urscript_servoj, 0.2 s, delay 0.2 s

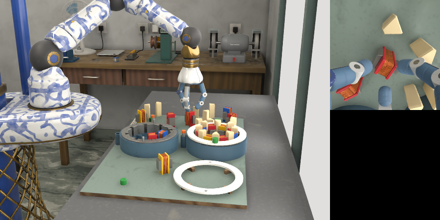R joints -42 53 -58 94 51 62 19, 559 32 88, 0 0 -100, 63 -78 0, 36, tips 0 -26 147, 22 13 147, -23 13 147. Torso joints 524. Base. Camera 421 -1359 528, 3 95 -31, 100 -4 -1
servoj([-0.7258, 0.9317, -1.0166, 1.6483, 0.8863, 1.0850, 0.3278])
rq_move(190)
set_thumb([0.000, -0.026, 0.147])
set_index([0.022, 0.013, 0.147])
set_middle([-0.023, 0.013, 0.147])
set_torso([0.524])
set_base([0.000, 0.000, 0.0000])

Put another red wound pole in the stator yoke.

servoj([-0.7181, 0.9336, -1.0126, 1.6479, 0.8905, 1.0805, 0.3215])
set_index([0.023, 0.013, 0.147])
set_middle([-0.023, 0.014, 0.147])
set_base([0.000, 0.000, 0.0001])
